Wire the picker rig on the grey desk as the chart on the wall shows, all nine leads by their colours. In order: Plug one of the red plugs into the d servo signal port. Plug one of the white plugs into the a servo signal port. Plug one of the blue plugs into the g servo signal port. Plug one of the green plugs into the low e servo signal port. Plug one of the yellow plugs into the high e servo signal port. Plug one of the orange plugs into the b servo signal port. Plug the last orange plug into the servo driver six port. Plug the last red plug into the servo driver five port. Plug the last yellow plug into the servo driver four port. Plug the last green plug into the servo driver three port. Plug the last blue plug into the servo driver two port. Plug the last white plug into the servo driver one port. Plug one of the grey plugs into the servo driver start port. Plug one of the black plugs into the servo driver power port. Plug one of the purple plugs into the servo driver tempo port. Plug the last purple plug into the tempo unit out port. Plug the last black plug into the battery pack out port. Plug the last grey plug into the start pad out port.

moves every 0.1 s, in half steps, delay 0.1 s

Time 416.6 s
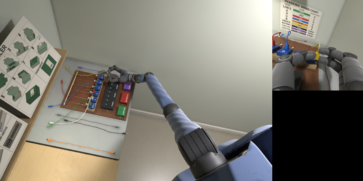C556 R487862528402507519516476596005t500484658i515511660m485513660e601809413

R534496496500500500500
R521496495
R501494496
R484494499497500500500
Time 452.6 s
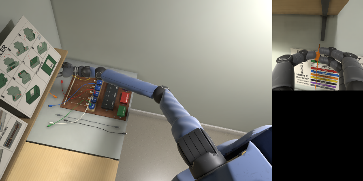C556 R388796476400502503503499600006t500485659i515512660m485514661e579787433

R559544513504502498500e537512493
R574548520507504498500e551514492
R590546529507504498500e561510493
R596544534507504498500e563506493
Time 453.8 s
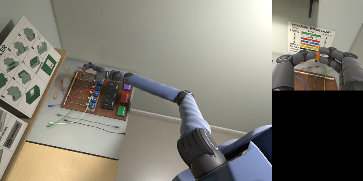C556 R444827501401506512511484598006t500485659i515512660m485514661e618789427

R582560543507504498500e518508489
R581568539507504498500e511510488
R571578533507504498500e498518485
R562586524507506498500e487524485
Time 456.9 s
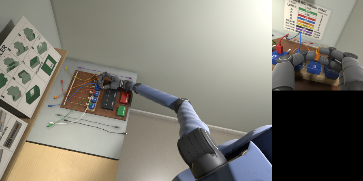C556 R466867512402506518516476596006t500485659i515512660m485514661e613800420

R500502497
R500502497
R500502497
R500502497
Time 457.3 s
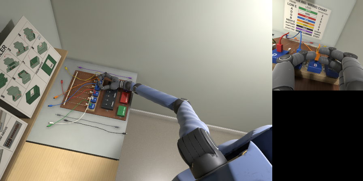C556 R466868512402506518516476596006t500485659i515512660m485514661e613800419

R500496497
hold
hold
hold
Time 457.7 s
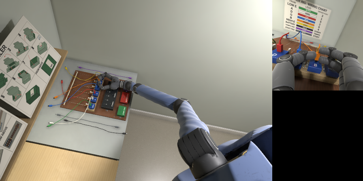C556 R466868512402506518516476596006t500485659i515512660m485514661e613800420

hold
hold
hold
hold
hold
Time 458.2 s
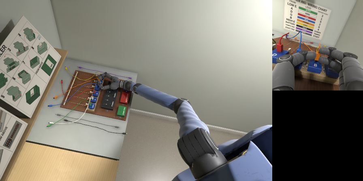C556 R466868512402506518516476596006t500485659i515512660m485514661e613800419

R499496499t500505498i500496498m500495498
R497494497t500506497
R497496497
R497498497
hold
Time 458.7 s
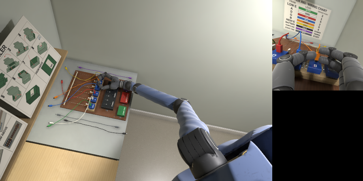C556 R466868512402506518516476596005t500485659i515512660m485514661e612800420

R497498497
hold
R497498497
R497498497
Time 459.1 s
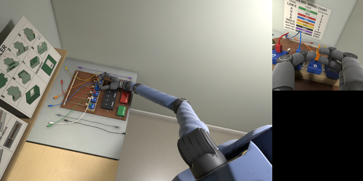C556 R465868512402506518516476596005t500485659i515512660m485514661e612800420

R496498496
hold
R497498497i500495497m500494497
R498498496
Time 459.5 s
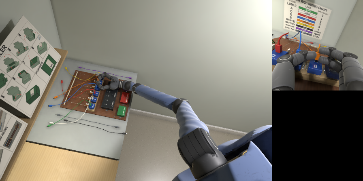C556 R465868512402506518516476596005t500485659i515512660m485514661e612800420

hold
R498498493
hold
R500498494t500507496
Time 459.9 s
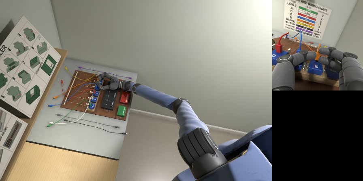C556 R465869512402506518516476596005t500486659i515512660m485514660e612800419

R501500496i500494497m500493497
Rt500507496
R499500499m500492496
R499502499
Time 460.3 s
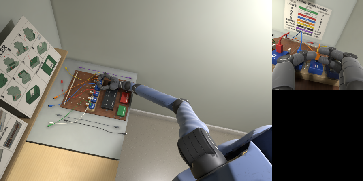C556 R465869512402506518516476596005t500486659i515512660m485514661e612800419

R501502499
hold
R500500497
hold
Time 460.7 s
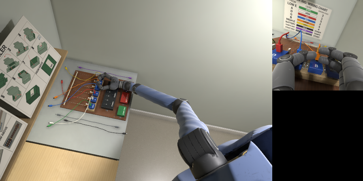C556 R465869512402506518516476596005t500486659i515512660m485514660e611800419

hold
R501500499t500511494i500491495m500490495
R500502500497502500500t500513492i500490494m500488494
R501502501494504500500
R501504501494504500500i500489494
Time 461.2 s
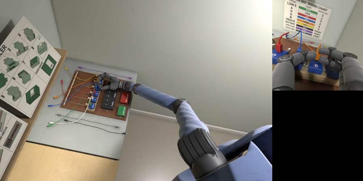C556 R465869512402506518516477596004t500486659i515512660m485514660e612801419

R501504501496498502500
R501506501496494502500
R501508501497500500500
R503508500499506499500
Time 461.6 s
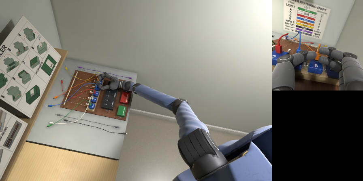C556 R465869513402506517515481597005t500486659i515512661m485513660e610801419

R503508500
R503510500500498500500
hold
hold
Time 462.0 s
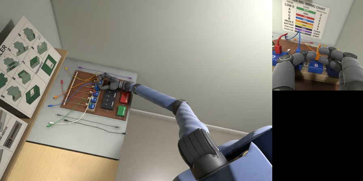C556 R465869513402506518516481597004t500486659i515512661m485513661e610801419

R503508500
Rt500514491m500487493
R503508500500498500500t500515491i500488493
R501508499
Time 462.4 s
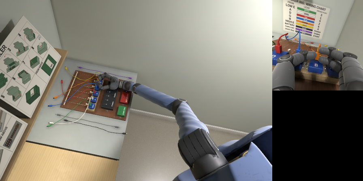C556 R465869513402506517515481597004t500486659i515512661m485513661e609801419

R503510497501496499500
R503510497501496499500
R501506499500500500500
R501504499500504500500
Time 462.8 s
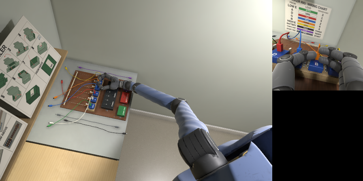C556 R465870512401506515514481597004t500486659i515512660m485514661e609800420

R501506499
R501506499500500500500
hold
hold
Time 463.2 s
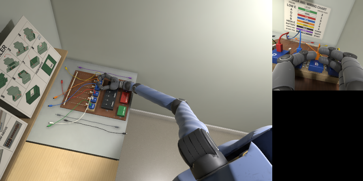C556 R465870512401506516514481597004t500486659i515512661m485514661e609801420

R501500499t500508496i500494497m500493497
R500496497t500501500i500499500m500499500
R500496497t500498500i500502500m500501500
R501496496t500497500i500503500m500503500
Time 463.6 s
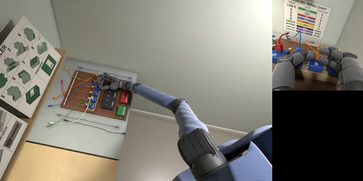C556 R465870513402506516515481597006t500485660i515512661m485514661e610801420

R501496496t500496500i500504500m500504500
R504494496t500496499i500506499m500505499
Ri500504499
hold
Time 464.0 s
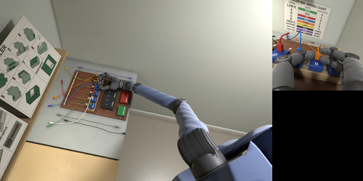C556 R466870512401506516515481597015t500480659i515518660m485519660e611801419

Rm500499500
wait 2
R506494497
R515490495
R528484493
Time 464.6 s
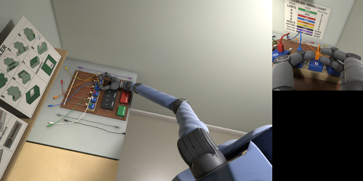C556 R467869512401506516515481597016t500480658i515518660m485518660e613800419

R536478490500500497500t500499500i500502500m500502500
R540460483494508489500
R543444474488516481500e600466495
R544434470486520476500t500499500e605456496
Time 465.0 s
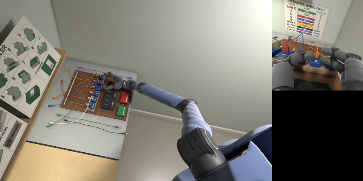C556 R474864510403513520518484597018t500479658i515520660m485520660e624798418

R541434470488518478500
R537440474489518479500
R529452480491514481500
R521462484492510485500e528484496
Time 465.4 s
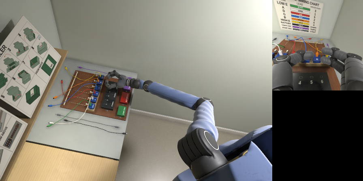C556 R484851504411532532530488595019t500478658i515520660m485520660e648787416

R514474488494508492500e512506487
R509484490497504494500e504514487
R503488494498502496500
hold
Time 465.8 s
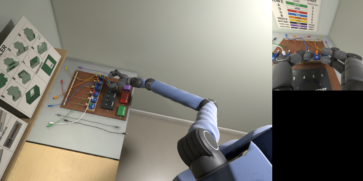C556 R487847503414538535533490594019t500478658i515520660m485520660e651788414

hold
hold
R500498497
R500498494
R498498493 B500499500
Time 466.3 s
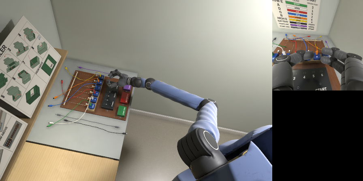C556 R487847503414538535533490594019t500478658i515520660m485520660e651788414

R497498492 B500498499
R495498490 B500498499
R495498490500498500500 B499497498
R494496486 B499496498
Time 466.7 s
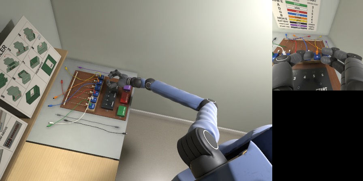C556 R486847503414538534533490594019t500478658i515520660m485520660e651788414

R495496485 B499496498
R492498482 B499495497
R492496479501498501500 B499495497
R492498479 B499494497
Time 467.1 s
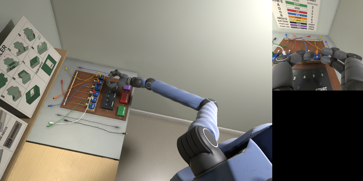C556 R487847503414538535533490594019t500478658i515520660m485520660e652789415

R491498478500498500500 B499493496
R488498475 B499493496
R488498472500498500500 B499492496
R487496469500498500500 B498491495
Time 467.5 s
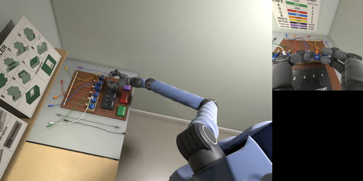C556 R486847502414538535533490594019t500478658i515520660m485520660e653790416

R487496469500498500500 B498491495
R489498468500498500500 B498491495
R489498465500498500500e496502502 B498490494
R486496465500496500500e496500502 B498489494
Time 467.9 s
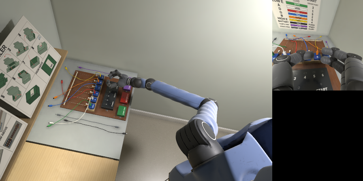C556 R487847502414538535534490594019t500478658i515520660m485520660e655791419

R486496465e494504497 B498489494
R484498461e494508495 B498488494
R486498460500498500500e496508496 B498488493
R484498458500496500500 B498487493
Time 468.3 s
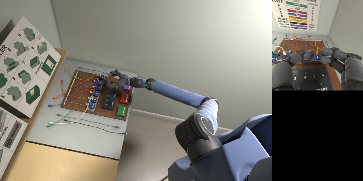C556 R486847502414538535534490594019t500478658i515520660m485520660e657792421

R483498457500496500500 B498487493
R481498455500496500500 B497486492
R483498454500496500500 B497486492
R483498454500496500500 B497486492
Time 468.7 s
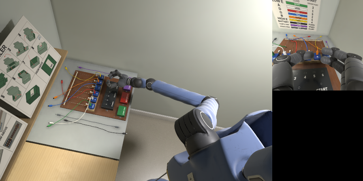C556 R487847502414538534533490594019t500478658i515520660m485520660e659794424

R481498453500496500500 B497485492
R480496451500496500500 B497485492
R480498451500496500500e494508497 B497485492
R480498448500496500500e494508497 B497484491
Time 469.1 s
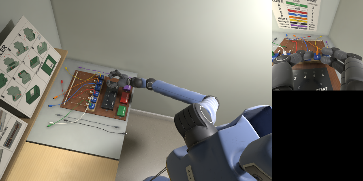C556 R486847502414538534533490594019t500478658i515520660m485520660e661797427

R480496448500496500500e494510495 B497484491
R480498448500496500500e494512492 B497484491
R479498446500496500500e493512493 B497483491
R479498446500496500500e491512492 B497483491
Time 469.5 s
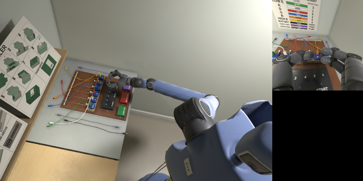C556 R487847502414538535533490594019t500478658i515520660m485520660e663799431

R477498446500496500500e491512492 B497483491
R478498444500496500500 B497483490
R478498444500496500500 B497483490
R479498443500496500500 B497482490
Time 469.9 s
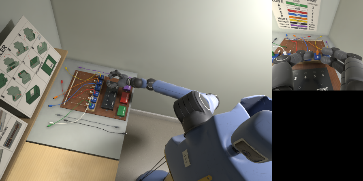C556 R487847502414538535534490594019t500478658i515520660m485520660e664802434

R478498444500494500500 B497482490
R477498446 B497482490
R476498443500496500500e491512492 B496483491
R478498441500496500500e493510493 B496483491
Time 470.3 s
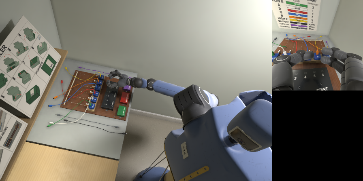C556 R486847502414538535533490594019t500478658i515520660m485520660e665804436

R479498443500496500500 B497482490
R479498443500494500500 B497482490
R477498446 B497482490
R476498443500496500500 B497482490
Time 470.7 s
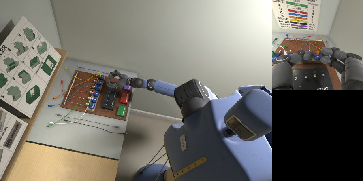C556 R487847502414538534533490594019t500478658i515520660m485520660e667808440

R476496443501496501500 B496482490
R478498444500496500500e491512492 B496483491
R481500444500496500500 B497483491
R479498446500494500500 B497483490
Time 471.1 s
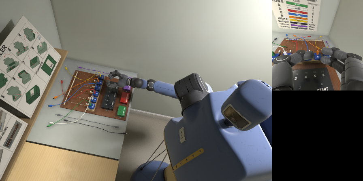C556 R487847501414538535533490594019t500478658i515520660m485520660e668811443

R478498447 B497483490
R478498447500496500500 B497483491
R479498446500496500500 B497483491
R480496448500496500500 B497484491
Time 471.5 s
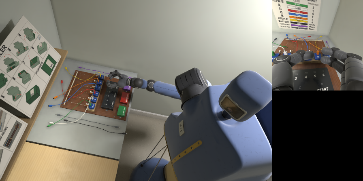C556 R486847502414538535533490594019t500478658i515520660m485520660e669815444

R480498448500496500500 B497484491
R481498450500496500500e490510491 B497484492
R482498451500496500500e491508492 B497485492
R481498453500496500500e491510489 B497486492
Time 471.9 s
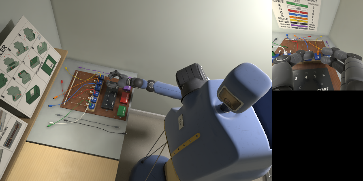C556 R486847501414538534533490594019t500478658i515520660m485520660e669817446

R481498453500496500500e488512486 B497485492
R483498454500496500500e489512485 B497485492
R484500455e489512485 B498486492
R486500457500496500500e491512486 B498487492
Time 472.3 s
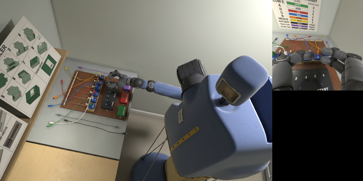C556 R486847501414538535533490594019t500478658i515520660m485520660e670820447

R484496458e490510488 B498487493
R483496460 B497488493
R484498461500498500500 B497488493
R487498464500496500500 B498488494
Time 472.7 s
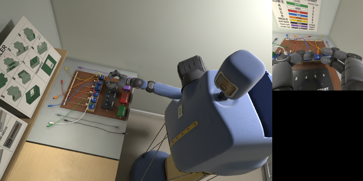C556 R486847501414538535534490594019t500478658i515520660m485520660e670822447

R489498465 B498489494
R487500467500498500500 B498490494
R487498467500498500500 B498490495
R486496468500496500500 B499490495
